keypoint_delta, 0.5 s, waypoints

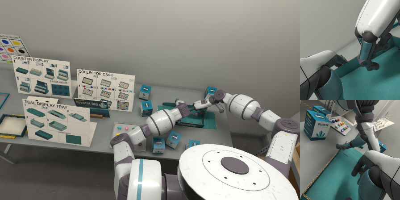R 473 1206 756, -3 100 1, -100 -3 7, 40, tips 18 19 142, 21 103 147, 8 54 93. L 339 1225 766, 1 100 2, -5 2 -100, 119, tips 22 44 130, 32 -151 143, 6 -152 150. Base. Camera 1269, 8 81 58, 100 -9 0

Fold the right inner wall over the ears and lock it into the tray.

R637489478466504488476491490t504499501i501496497m500500500 L500515498500500500500499500t500497503i500503502m500500500 B500500500
